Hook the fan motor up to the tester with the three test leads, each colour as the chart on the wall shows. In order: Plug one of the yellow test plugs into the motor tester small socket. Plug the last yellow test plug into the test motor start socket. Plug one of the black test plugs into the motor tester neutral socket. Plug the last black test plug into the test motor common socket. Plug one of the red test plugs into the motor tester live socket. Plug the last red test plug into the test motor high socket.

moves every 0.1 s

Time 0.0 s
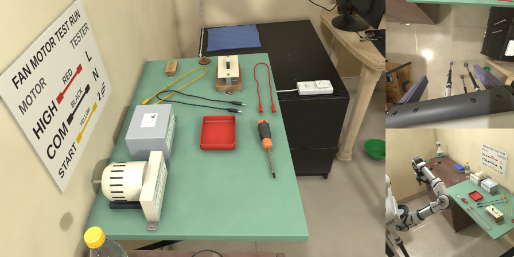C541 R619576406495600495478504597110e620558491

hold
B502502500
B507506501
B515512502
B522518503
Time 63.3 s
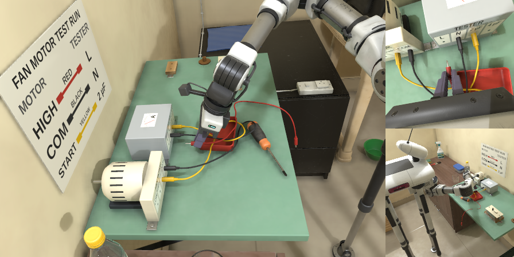C541 R484647403458591503506500600010e564574470

hold
hold
hold
hold
hold
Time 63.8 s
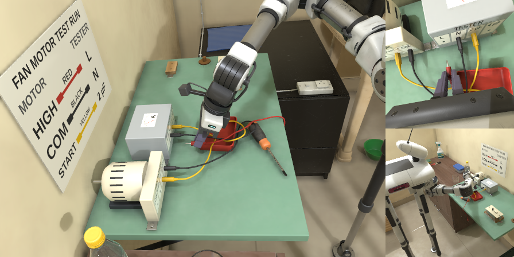C541 R484647403458591503506500600010e564574470

hold
hold
hold
hold
hold
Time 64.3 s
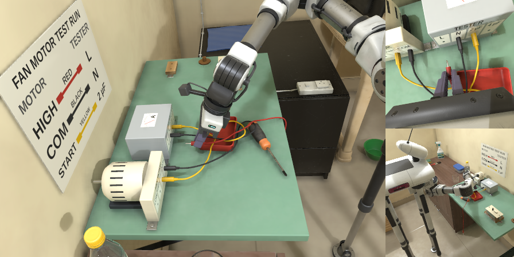C541 R484647403458591503506500600010e564574470

hold
hold
hold
hold
hold
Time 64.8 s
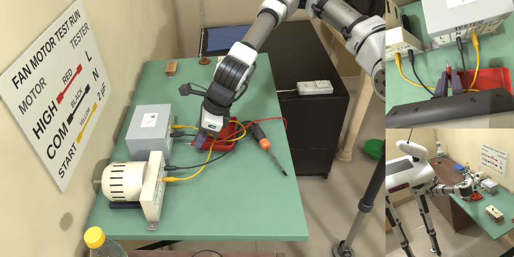C541 R484647403458591503506500600010e564574470

hold
hold
hold
hold
hold
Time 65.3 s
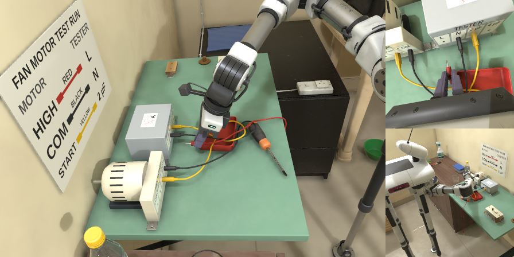C541 R484647403458591503506500600010e564574470

hold
hold
hold
hold
hold
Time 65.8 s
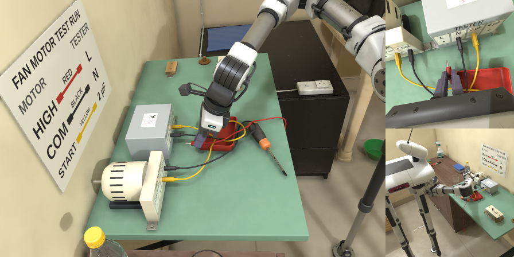C541 R484647403458591503506500600010e564574470

hold
hold
hold
hold
hold
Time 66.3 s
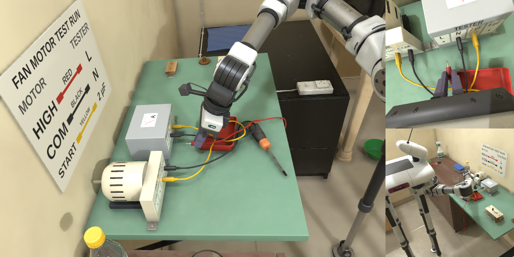C541 R484647403458591503506500600010e564574470

hold
hold
hold
hold
hold
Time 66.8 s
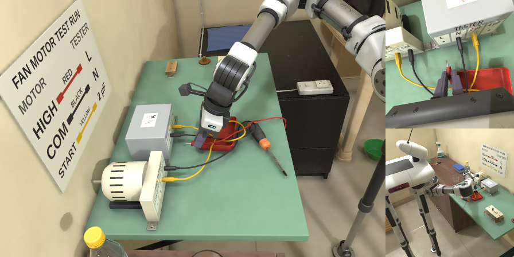C541 R484647403458591503506500600010e564574470

hold
hold
hold
hold
hold
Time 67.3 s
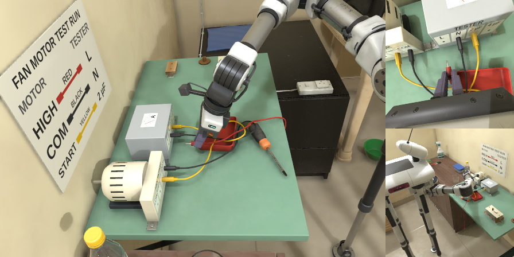C541 R484647403458591503506500600010e564574470

R495500501
R488500502
R483500502500499499500
R481500502
R482500502
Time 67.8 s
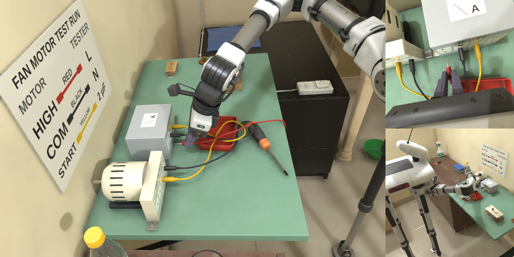C541 R476647404459591502505500600010e560575469

R485500502
R489500501
R492500500
R493500501
R493500501
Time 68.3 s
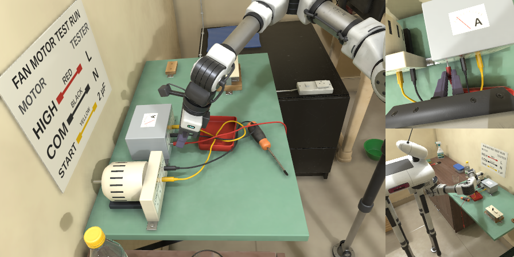C541 R471647404459591502505500600010e557576467

R493500500
R492500500500500500500
R491500500
R492500500
R491500501
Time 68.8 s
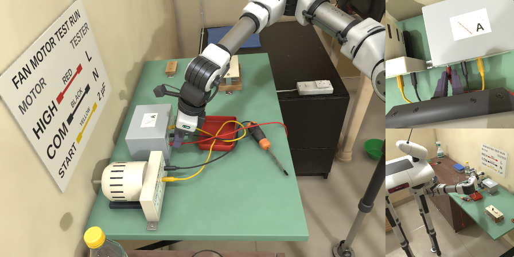C541 R469647404460592502506500600010e555576466

R490500501
hold
hold
hold
hold
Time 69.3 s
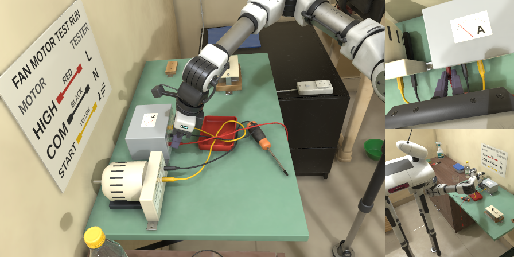C541 R468647404460592502506500600010e554577466

hold
hold
hold
hold
hold
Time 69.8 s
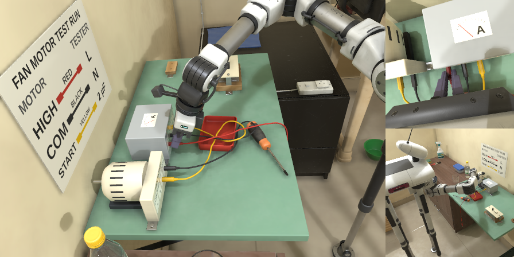C541 R468647404460592502506500600010e554577466

hold
R498499500
R501499500
R502499500
hold
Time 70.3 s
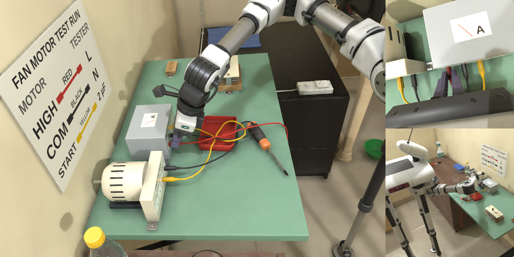C541 R468647404459591502505500600010e555576466

hold
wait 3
R500500500500500500500
hold
hold
hold
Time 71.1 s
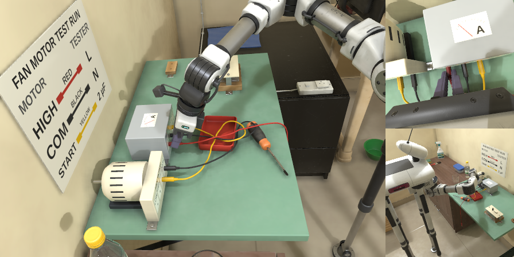C541 R468647404458591502505500600010e555577466

R501500500500500500512
hold
hold
hold
R501497500
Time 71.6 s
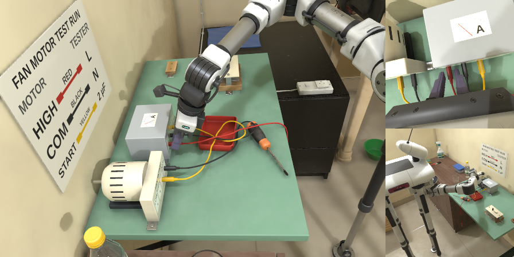C541 R468647404458591502505500600022e555577466

R504492500
R509482499500501499500
R514468499500505497500
R518458499499510494512e507480497
R518454500498515492500e501489496
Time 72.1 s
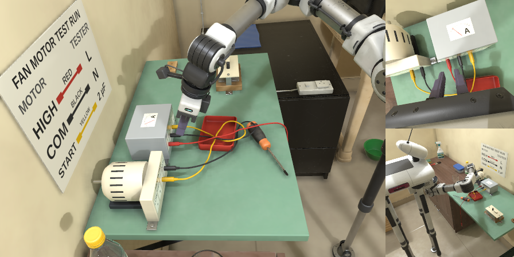C541 R475632404464593506516500599022e558570466

R517456500498518490500e494500497
R515462499498517491500e492501496
R511469499498513493500e496493495
R507479500499508496500
R504488500
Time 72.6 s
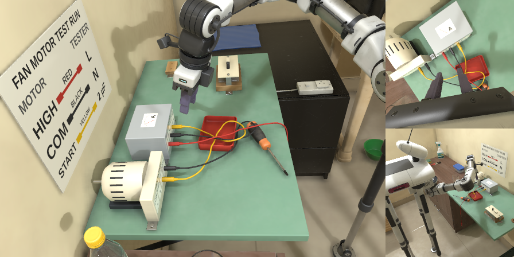C541 R481615404477597510538500592034e557567464

R501496500500501499500
R500499500
hold
hold
B498500499
B490499497
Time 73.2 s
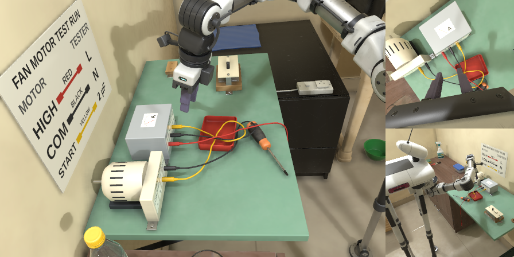C541 R481615404477597510539500592034e557566464

B477497493
B464495488
B452495484
B444494481
B439494480
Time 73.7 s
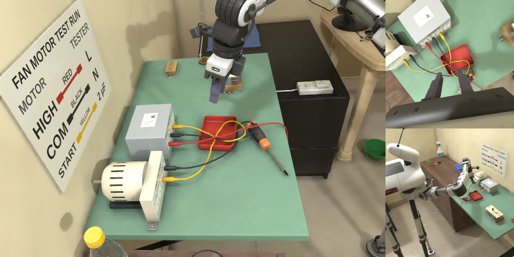C541 R503615412478597511543500590034e581566468

B438493479
B440493480
B445494482
B454495485
B464496488
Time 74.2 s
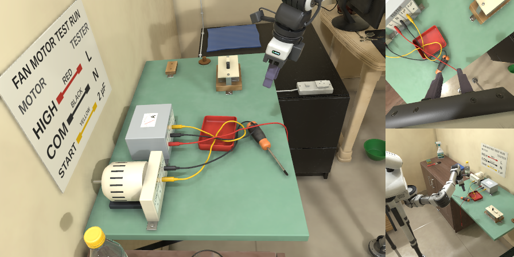C541 R536614422478597512549500587034e618566472

B477497492
B490499496
hold
hold
hold
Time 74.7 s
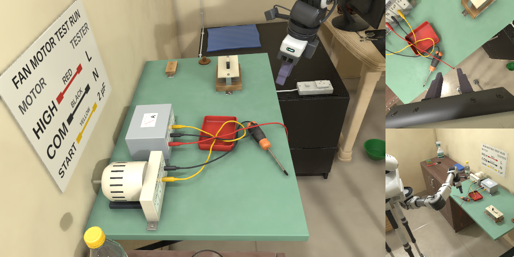C541 R542615423479597513550500586034e626566472

hold
hold
hold
R506505505499503499500
R514510511498507497500
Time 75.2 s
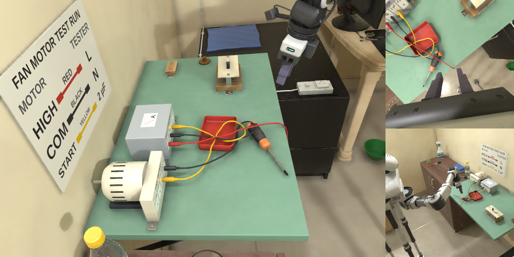C541 R544615424479597513552500585034e627566473

R525520522495514493500
R535528530491520489500
R539531532488525488500
R538531529487527488500
R532534525486528489500
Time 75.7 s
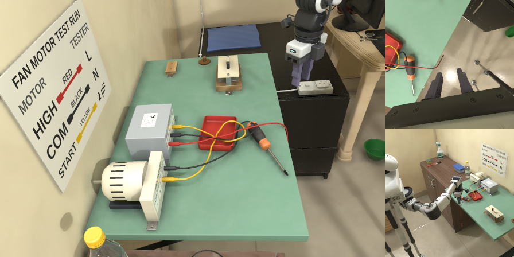C541 R561629439500600499580501560034e642575480

R526538520484528490500
R518541514483528492500
R511544509483528494500
R505546504483528497500
R500547501483528499500
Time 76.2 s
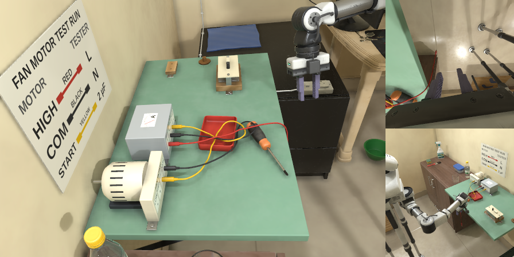C541 R570652446503594466599500511034e656593485

R497549499482528500500e525551499
R494551499482528502500e527555495
R492553498483527504500e529556490
R490555496485526506500
R487556492487523506500
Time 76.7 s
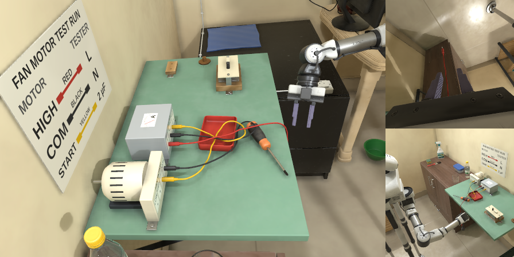C541 R566680444475578442592500461034e670622481

R484556488490519505500
R482555482495511503500
R481552478e483533488
R482544477
R484534478
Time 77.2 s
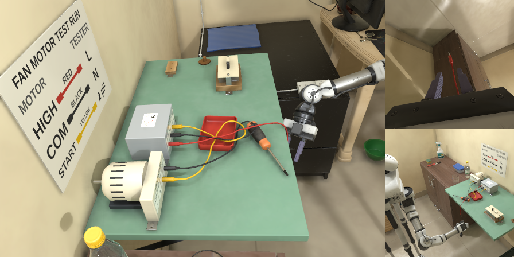C541 R557708435462571441584499445034e666642473

R489522484
R494513490
R497506495
hold
hold
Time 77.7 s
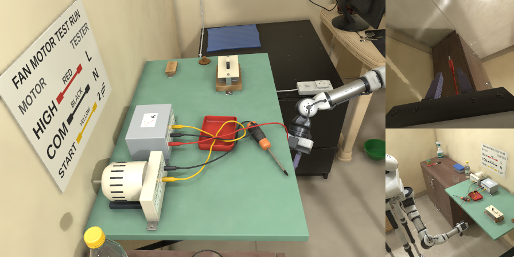C541 R554715430461571441584500445034e662645472

hold
hold
hold
R499499501
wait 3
R500504497499500501490
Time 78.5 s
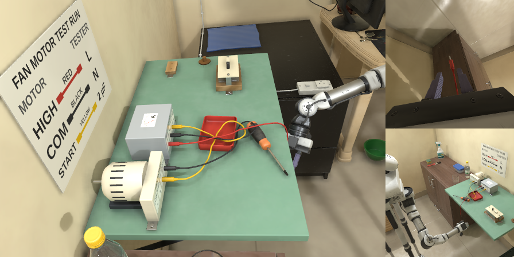C541 R553715430461571441584500445034e662645472

R499508494
R498511492498500501500
R497512491497500501500
R497512490497500502500
R496512490
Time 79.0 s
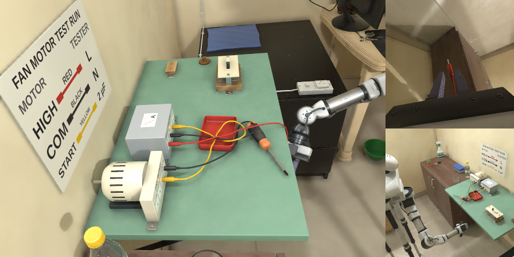C541 R552721425459567438584500445024e661650469

R496511491499501501500
R496509492
R497505494500500500500
R498503497
hold
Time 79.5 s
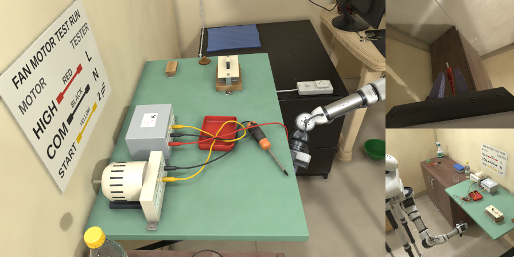C541 R550724422459567438584500445024e659653467

R500500500
R500500500500500500476
R500500500
hold
hold
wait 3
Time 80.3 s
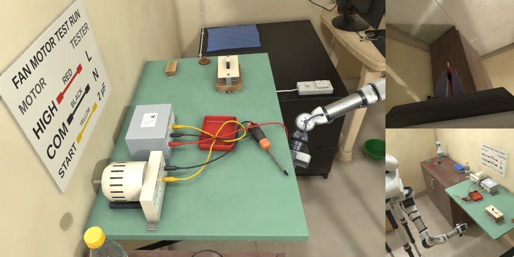C541 R550724422459567438584500445010e658653467

R501496500
R503491500
R505485500e508495503
R505481499
R505480500
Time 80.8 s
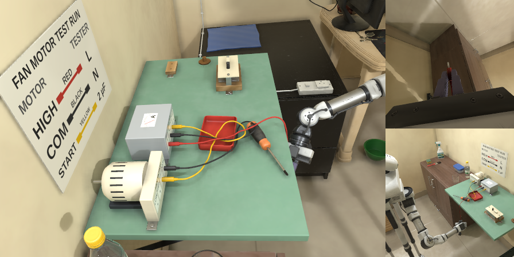C541 R552717422459567438583500445010e661651468

R505483500
R503490499
hold
hold
R500500500
R500498500
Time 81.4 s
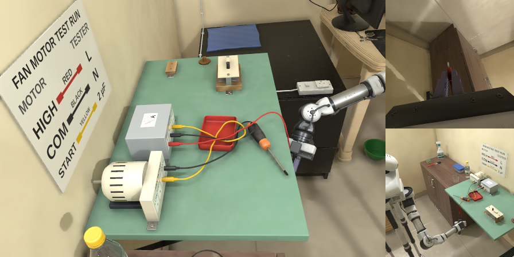C541 R553714422459567438584500445010e663648470

R502491501
R506481501
R512464502
R516449502e521475511
R517441501e522473511
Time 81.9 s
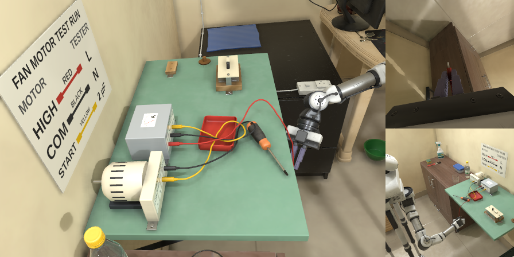C541 R558699422459567438583500445010e669640474

R515439500500499500500e518470511
R512439498502495498500e506464514
R509439496504491497500e493461515
R505440494507487496500e480457516
R502440492509485495500e471453515
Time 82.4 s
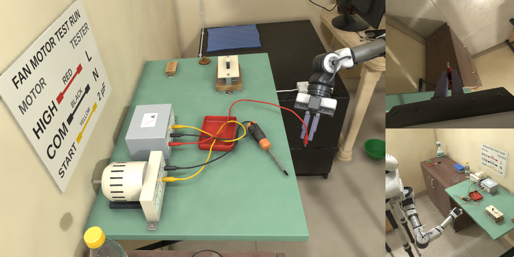C541 R564666421468573439589500454010e670620481

R501440491511483495500e465450512
R500440492512481496500e461449507
R498440491512480496500
R495442490513480497500
R489444487515479498500
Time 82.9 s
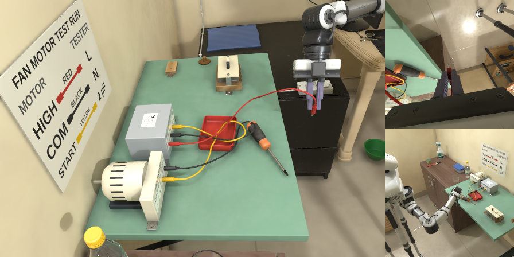C541 R564634416494587451599500487010e649592484

R482446484516478499500e444452483
R476451481516477501500
R471455479516477502500
R467456477516476504500
R465457476516476506500
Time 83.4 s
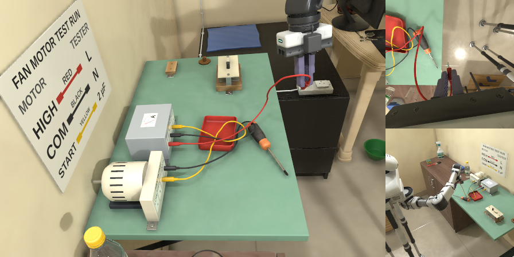C541 R552610407507597477597499525010e619568470

R463459475516476508500
R461463474516477509500
R456472472515477510500
R450483470513477511500
R446496468512477512500
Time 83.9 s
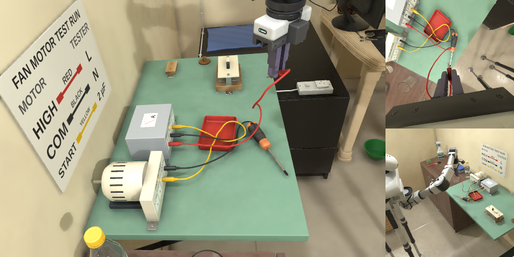C541 R528590391493599508574500568010e597554445

R445505468511477514500e467511464
R444511467510478514500e469520468
R444515467508479514500e473519470
R445519468507479515500
R448524469505480515500
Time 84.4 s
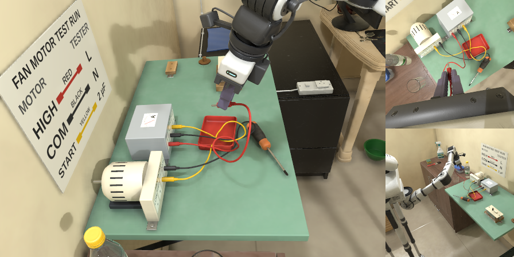C541 R499594372464592516540499591010e582561426

R455536475504481514500
R463548482503482514500
R474557490502484513500
R483561496501486511500
R488564500500490508500
